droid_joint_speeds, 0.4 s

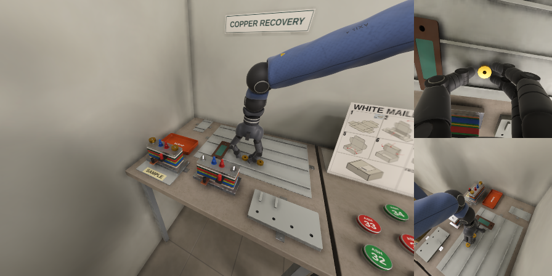R joints 130 27 -126 118 -60 24 -79, 670 -107 23, 0 0 -100, -26 -96 0, 33, tips 0 -28 176, 15 27 178, -15 27 178. Torso joints 441. Base. Head 7 34. Camera 144 6 471, 82 10 -56, 12 -99 0

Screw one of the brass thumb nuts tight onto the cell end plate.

[0.00, 0.00, 0.00, 0.00, 0.00, 0.00, 0.00, 0.94, 0.000, 0.031, 0.001, 0.000, -0.031, 0.000, 0.000, -0.030, 0.001, 0.000, 0.000, 0.000, 0.000, 0.00, 0.00]
